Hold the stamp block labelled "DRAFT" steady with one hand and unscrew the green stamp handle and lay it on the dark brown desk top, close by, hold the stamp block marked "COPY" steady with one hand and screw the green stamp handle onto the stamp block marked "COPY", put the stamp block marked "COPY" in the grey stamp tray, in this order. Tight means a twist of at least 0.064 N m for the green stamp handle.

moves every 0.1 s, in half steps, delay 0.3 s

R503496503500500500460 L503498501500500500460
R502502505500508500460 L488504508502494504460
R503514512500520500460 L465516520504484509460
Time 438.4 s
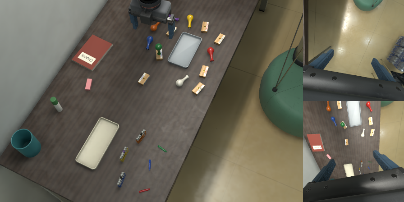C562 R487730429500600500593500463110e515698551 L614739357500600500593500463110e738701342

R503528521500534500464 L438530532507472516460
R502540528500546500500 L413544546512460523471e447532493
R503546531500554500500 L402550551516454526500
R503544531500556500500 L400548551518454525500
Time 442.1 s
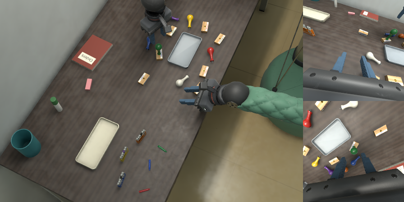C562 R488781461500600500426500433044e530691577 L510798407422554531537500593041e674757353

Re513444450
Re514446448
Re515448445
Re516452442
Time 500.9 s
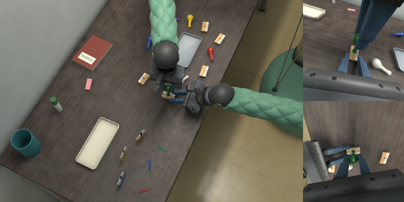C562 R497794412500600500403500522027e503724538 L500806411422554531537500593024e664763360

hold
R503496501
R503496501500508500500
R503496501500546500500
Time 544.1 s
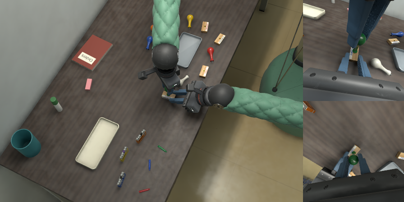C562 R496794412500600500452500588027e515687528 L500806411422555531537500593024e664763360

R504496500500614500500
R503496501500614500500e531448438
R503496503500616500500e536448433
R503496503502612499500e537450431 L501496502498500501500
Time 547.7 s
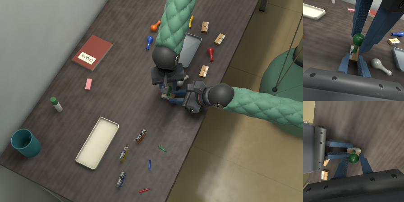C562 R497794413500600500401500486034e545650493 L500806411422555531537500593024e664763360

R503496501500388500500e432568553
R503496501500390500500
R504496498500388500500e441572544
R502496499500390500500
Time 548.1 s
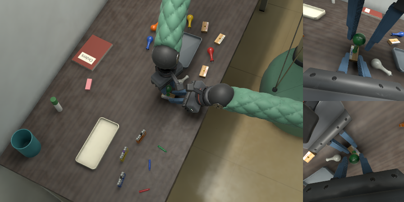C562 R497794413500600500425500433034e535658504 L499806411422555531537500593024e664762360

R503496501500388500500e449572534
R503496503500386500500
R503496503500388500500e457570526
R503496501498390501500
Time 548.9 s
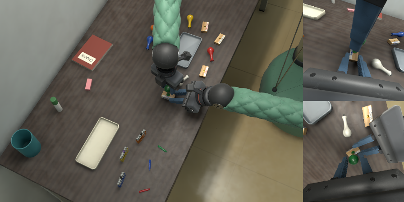C562 R497794413500600500580500440034e516684526 L499806411422555531537500593024e664763360

R503496501500388500500
R503496501500390500500
R503498503500388500500
R503496503500390500500e487534495
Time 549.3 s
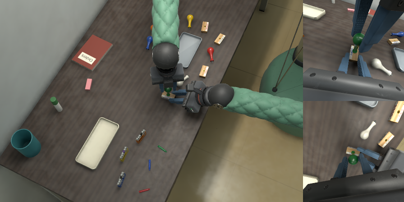C562 R497794412500600500598500520034e511696532 L499806411422555531537500593024e664763360

R503496501501388502500
R503496501501386502500
R503496501500388500500
R502496504500388500500
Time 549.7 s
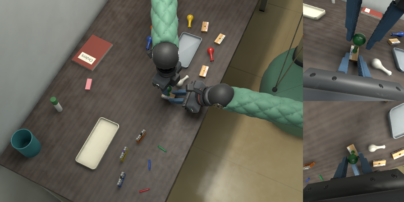C562 R497794412500600500551500586034e508705535 L499806411422555531537500593024e664763360

R502496504500388500500
R503496501500386500500
R503496501500400500491
R503496503500444500500
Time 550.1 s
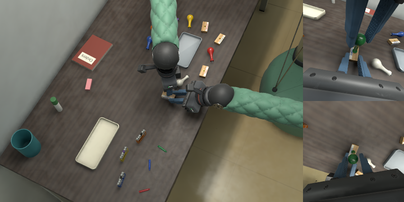C562 R497794413500600500471500596034e506711536 L499806411422555531537500593024e664763360

R503496503
R503494501498498501500
R503494501498514501500
R503496501500556500500
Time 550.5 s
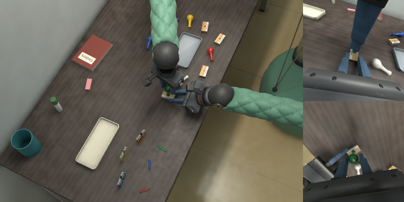C562 R497794413500600500424500565027e505716537 L500806411422555531537500593024e664763360

R503496501500596500497
R503496501500612500500
R502496504500614500500e506468484
R502496504500614500500
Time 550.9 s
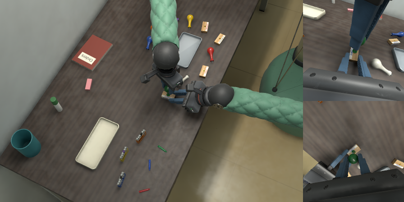C562 R497794412500600500444500583027e505715537 L499806411422555531537500593024e664763360

R502496504500614500500
R503496501500614500500
R502496504500614500500
R503496503502614499500e511458471
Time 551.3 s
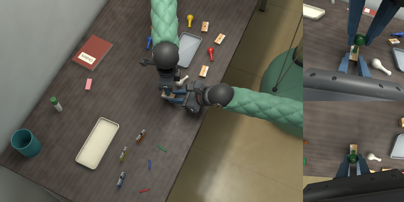C562 R497794412500600500524500597027e506709536 L500806411422555531538500593024e664763360

R502496504502614499500
R503494503502616499500
R503496503502614499500e516454467
R504496505500612500500
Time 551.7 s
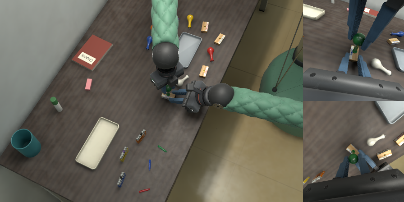C562 R497794412500600499589500546027e509702534 L500806411422555531538501593024e664763360

R503496503501614502500
R503496503502614499500e520452456
R503496503502618499500
R503496503500618500500e525448449
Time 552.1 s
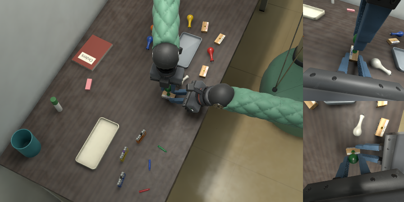C562 R497794412500600499593500464027e513691530 L500806411422554531538501593024e664763360

R505496502500620500500
R505496502500618500500e534446439
R503496503500620500500
R503496503502620499500e540448427
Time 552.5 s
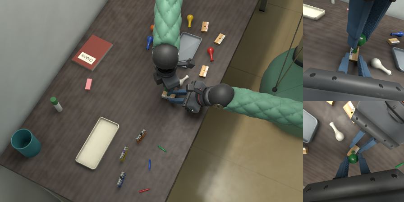C562 R496794412500600500532500405027e519679523 L500806411422554531538500593024e664763360

R503496503502620499500
R505496502500618500500e545452416
R505496502500618500500
R503498503500618500500e549462408
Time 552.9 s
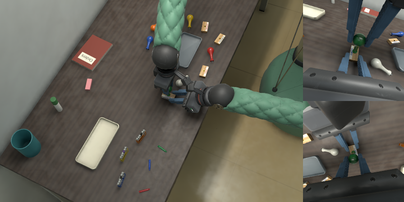C562 R496794412500600500446500416027e529665512 L500806411422554531538500593024e664763360

R503498501500614500500e537478422
R503498501502594499500e513498450
R502498504502550499500
R502496504500514500500
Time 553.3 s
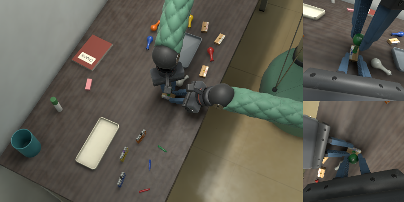C562 R497794413500600499401500487027e541653497 L500806411422555531537500593024e664763360

hold
hold
R503496501501500502507
hold
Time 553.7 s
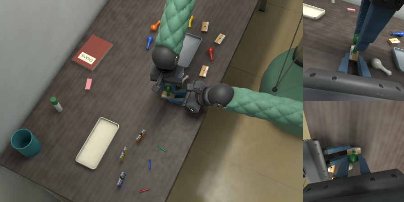C562 R497794413500600500402500520027e544650493 L499806411422555531537501593024e664762360

hold
R503498501
R503496501500480500500
R503496501500436500500
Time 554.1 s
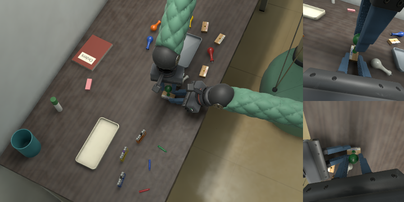C562 R497794413500600500402500520034e545650492 L500806411422554531537500593024e664763360

R503496501500398500500
R501498502500382500500e423570563
R501496502500382500500
R503496501500380500500e433576552
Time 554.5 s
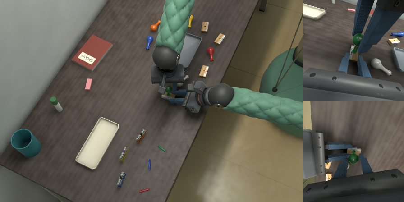C562 R497794413500600500401500488034e541652496 L500806411422555531537500593024e664763360

R503496501500382500500
R504494500500380500500e444578541
R503496501500382500500
R503496501500380500500e451576528
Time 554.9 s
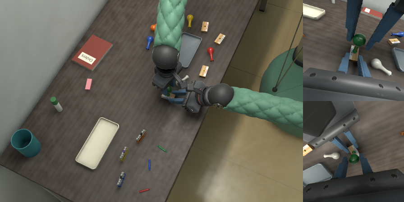C562 R497794413500600500437500422034e528665512 L499806411422555531537500593024e664763360

R503496501500380500500
R503496501500380500500e460570518
R503498501500382500500
R503496501500384500500e471558509
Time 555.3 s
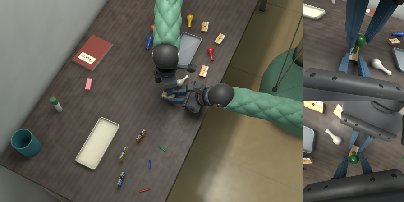C562 R497794413500600500532500405034e519679523 L499806411422555531537500593024e664763360

R503496501500388500500
R503496501500386500500
R503498503500386500500e480548505
R503498503500386500500
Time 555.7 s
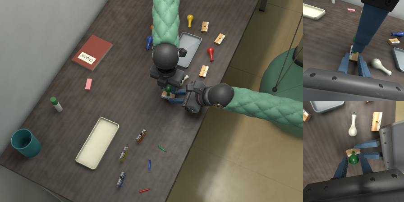C562 R497794412500600500593500464034e512692530 L499806411422555531537500593024e664762360

R503496501499384503500
R503496501498388501500
R503496503500386500500
R503496501501388502500
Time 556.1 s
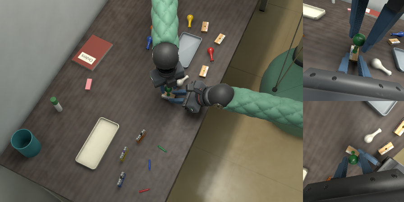C562 R497794412500600500589500545034e509702534 L500806411422555531537500593024e664763360

R503496501501388502500
R503496503500386500500
R501496502500390500500
R501496502500390500500e490528493
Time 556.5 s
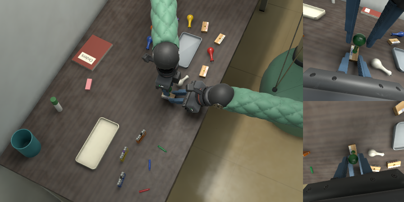C562 R497794412500600500525500597034e506710536 L500806411422555531537500593024e664763360

R503496501500392500500
R503498503500410500491
R503496503500454500500
R503496503500486500500
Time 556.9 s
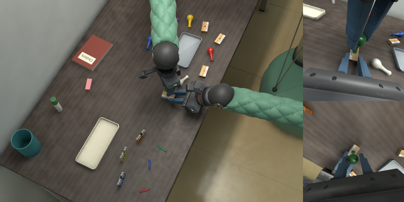C562 R497794412500600500447500585034e505716537 L500806411422555531537500593024e664763360

hold
R503496501500522500500
R503496501500564500497
R503496501500596500500e505468482
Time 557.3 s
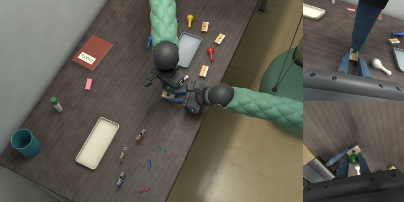C562 R497794412500600500423500564027e504719537 L500806411422555531537500593024e664762360

R501496502500610500500
R502496504500612500500
R502496504501616502500
R502496504501616502500e508462479
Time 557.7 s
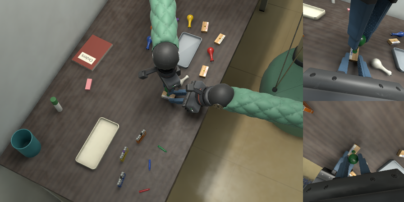C562 R497794412500600500464500593027e505716537 L500806411422555531537500593024e664763360

R503496503500616500500
R503496503500614500500
R502496504502612499500
R502496504502614499500
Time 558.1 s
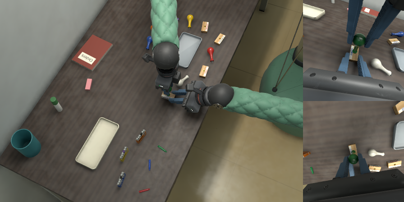C562 R497794412500600499547501588027e506710536 L499806411422555531538500593024e664763360

R503496503502614499500e512458468
R503496503500614500500
R503496503500614500500e515454465
R503496503500614500500
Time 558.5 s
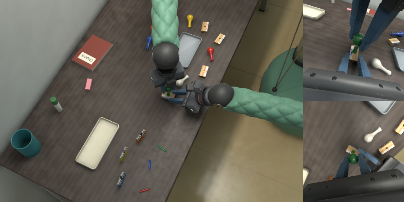C562 R497795412500600500597500524027e508703534 L500806411422555531538500593024e664763360

R503496503502616499500
R503496503502618499500e521452458
R503496503500620500500
R503496503500618500500e526446451
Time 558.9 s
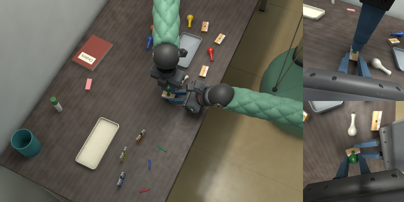C562 R497795412500600500582500443027e512692530 L500806411422554531538501593024e664763360

R503496503500618500500
R503496503500618500500e531446438
R503496503500622500500
R503496503502618499500e539448425
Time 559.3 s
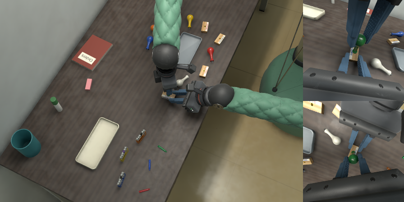C562 R497795412500600500509500400027e518680524 L500806411422554531538500593024e664763360

R505496502502618499500
R504496500502622499500
R503496501500622500500e547454411 L503496501
R503498503500620500500
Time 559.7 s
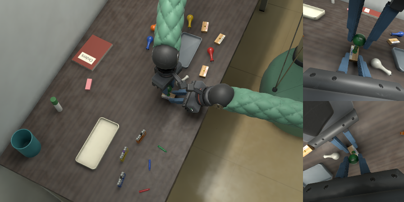C562 R497795412500600500428500430027e528666513 L500806411422555531538500593024e664763360

R503496503501588502500
R503496501501542502500
hold
hold
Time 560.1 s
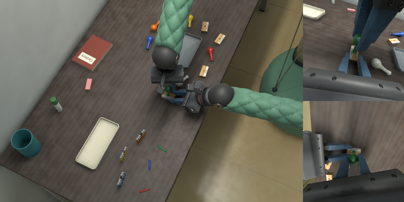C562 R497795413500600499401500510027e540654498 L500806411422555531538500593024e664763360

R503496503500498500507
R503496501
hold
R503496501
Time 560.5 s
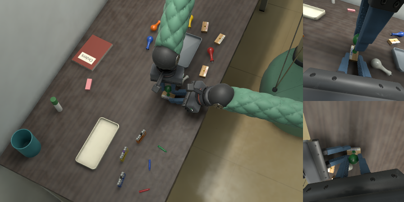C562 R497795413500600500402500520027e543651494 L499806411422554531537500593024e664762360

hold
R503496501500470500500
R503496501500422500500e448546535
R501498502500390500500
R501496502500382500500
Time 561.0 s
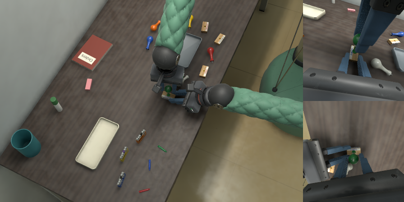C562 R497795412500600500402500520034e543652495 L500806411422555531537500593024e664762360

R503494501500380500500e434574554
R503496501500382500500
R504496500500384500500e444574541
R503496501500380500500
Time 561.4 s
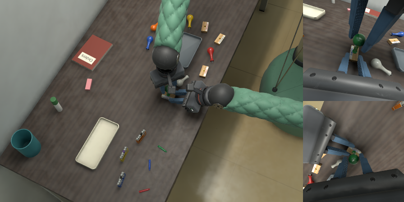C562 R497795413500600500413500451034e532661508 L500806411422555531537500593024e664762360

R503496501500380500500e450576531
R503496501500380500500
R503496501500378500500e460570523
R503496501500380500500
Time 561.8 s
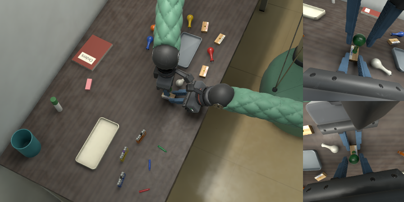C562 R497794412500600500483500402034e521675520 L500806411422555531537500593024e664763360

R503496501500382500500
R503496501500382500500e473558508
R503496501498388501500
R503496501500386500500
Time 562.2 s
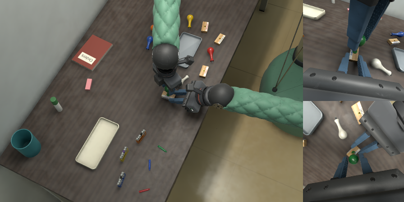C562 R497794412500600500565500424034e514688528 L500806411422555531537500593024e664762360

R503496503500388500500
R503496501500386500500e485536496
R503498503500386500500
R503496501501388502500
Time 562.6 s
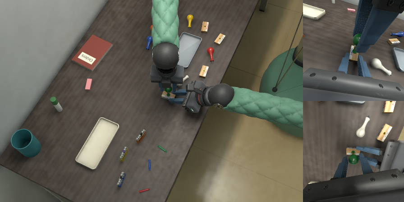C562 R497794412500600500600500500034e509700533 L500806411422555531537500593024e664763360

R503496501498384501500
R503496503500386500500
R503496503500388500500
R503496501500390500500
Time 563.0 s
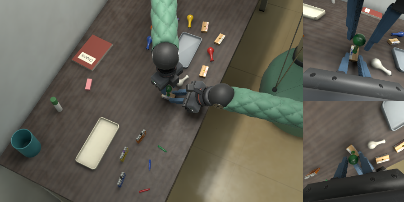C562 R497794412500600500566500575034e507708535 L500806411422555531537500593024e664763360

R503496501498390501500e490530493
R503496501498392501500
R502496504500394500491
R501494502501422502500
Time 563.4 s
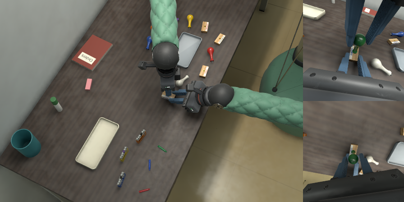C562 R497794412500600500488500599034e505714537 L500806411422555531537500593024e664763360

R503496503501468502500
R503496503500492500500
hold
R503496501500534500500
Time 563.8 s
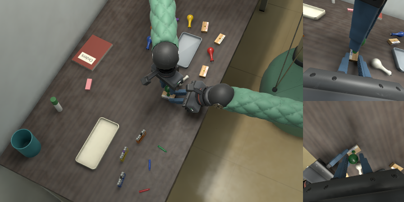C562 R497794412500600500426500567030e504718537 L500806411422555531537500593024e664763360

R503496501500580500497
R503496501500606500500
R503496503500614500500e501486488
R503496503500612500500
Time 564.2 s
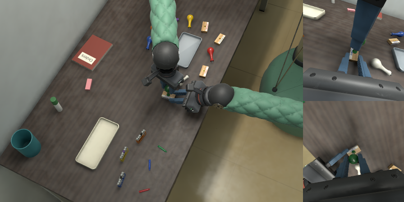C562 R497794412500600500430500571027e504718537 L500806411422555531537500593024e664763360

R503496503500614500500
R503496503500614500500
R503496503500612500500
R503496503502614499500
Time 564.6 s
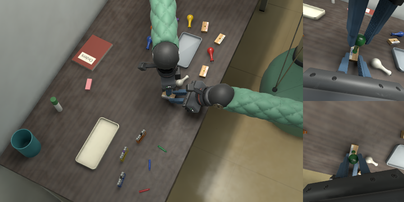C562 R497794412500600500503500600027e505715537 L500806411422555531537500593024e664763360

R503496503502612499500
R503498501500612500500
R503496503500612500500
R502496504500614500500
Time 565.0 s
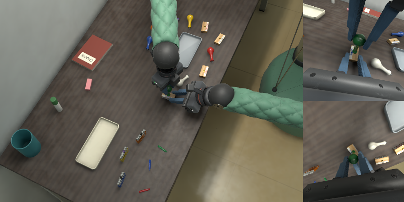C562 R497794412500600500577500564027e506710536 L500806411422554531538500593024e664763360

R503498503500614500500e510462469
R503498503499612498500
R503498503499614498500
R503498503500614500500e515456465
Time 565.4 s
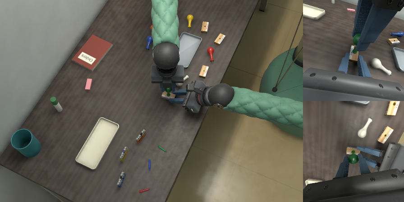C562 R497794412499600500599501485027e508704534 L500806411422554531537500593024e664763360

R503498503502616499500
R503496501502618499500
R503496501500620500500e522450455
R503496503500620500500
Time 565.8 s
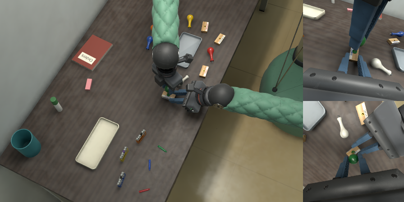C562 R497794412500600499555500417027e512694531 L500806411422555531538500593024e664763360

R503496503500618500500e526446446
R503498503500618500500
R503496501500620500500e534444434
R503496501502620499500
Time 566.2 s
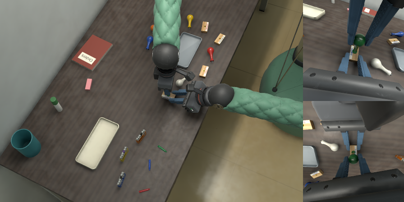C562 R497794412500600500471500404027e517682525 L500806411422554531538500593024e664763360

R503496503502618499500
R503498503500614500500e541454425
R503496503501574502500
R503496501501528502500
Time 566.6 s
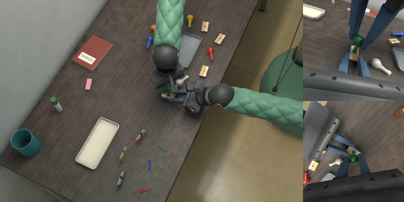C562 R497794412500600500408500462027e526668515 L500806411422555531537500593024e664763360

hold
R502498504
R503496503500498500507
hold
